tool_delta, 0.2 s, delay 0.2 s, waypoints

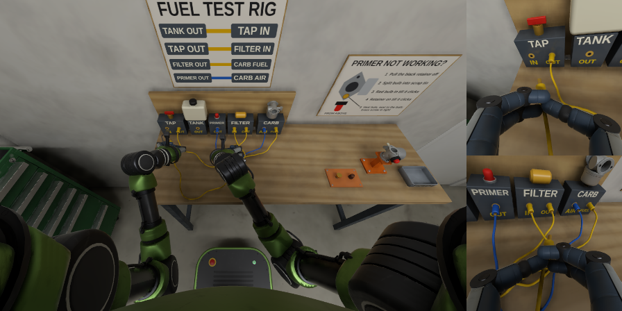R -3 596 434, 30 59 75, 95 -25 -19, 0, tips 0 -4 128, 12 1 128, -12 11 132. L -265 596 452, -21 59 78, 97 24 9, 0, tips 0 6 128, 12 -2 129, -12 -9 132. Base. Head 0 56. Camera 1558, 0 83 56, 100 0 0

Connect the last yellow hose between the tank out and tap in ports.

R539355511543515476500t500513490i500494496m500486491 L507464552467511518501t500495497i500502499m500507496 B500500500
